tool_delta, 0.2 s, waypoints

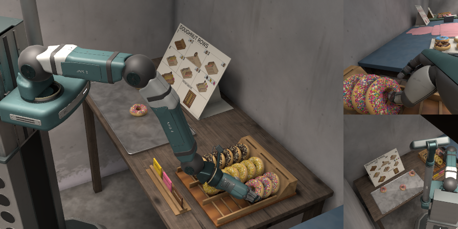R 283 1060 1064, 70 63 33, 49 -9 -87, 19, tips 15 23 124, 15 71 126, 7 43 72. Base. Camera 1903, 1 57 82, 100 -1 0

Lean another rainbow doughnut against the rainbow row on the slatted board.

R519484467501497498501t501499501i500500500m500500501 B500500500
